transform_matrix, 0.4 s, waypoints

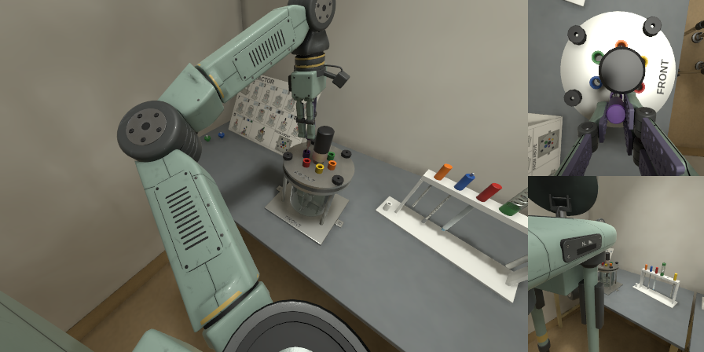R 704 89 1072, -4 -16 -99, -98 20 1, 17. Base. Head 22 45. Camera 232 30 1352, 66 26 -70, 37 -93 0
matrix: -0.198 -0.979 -0.044 0.704 -0.967 0.202 -0.158 0.089 0.163 0.011 -0.987 1.072; gripper: 0.017
base: 0.000 0.000 0.000
head: 0.378 0.778

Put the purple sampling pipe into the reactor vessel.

matrix: -0.196 -0.980 -0.043 0.704 -0.967 0.200 -0.158 0.089 0.164 0.011 -0.986 1.044; gripper: 0.000
